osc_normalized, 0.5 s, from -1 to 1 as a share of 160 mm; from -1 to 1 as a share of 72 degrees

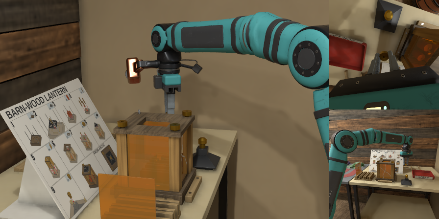R 718 -407 164, 0 0 -100, -59 81 1, 23. Camera 160 847 518, 40 -88 -24, -91 -41 -2

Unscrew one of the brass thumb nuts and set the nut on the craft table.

[-0.010, -0.046, -0.630, -0.002, -0.001, -0.591, 0.76]
